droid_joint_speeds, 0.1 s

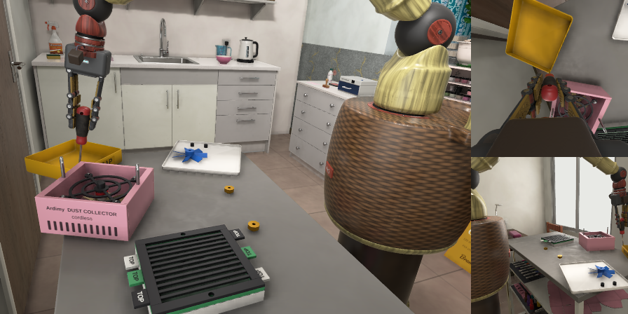R joints -2 50 19 50 1 50 87, 860 28 179, 17 1 -99, -98 -8 -17, 29. Torso joints 366. Camera 510 848 434, -4 -93 -37, -100 2 7

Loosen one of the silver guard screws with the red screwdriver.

[-0.01, -0.19, 0.10, 0.21, -0.01, -0.07, 0.02, 0.84, 0.000]
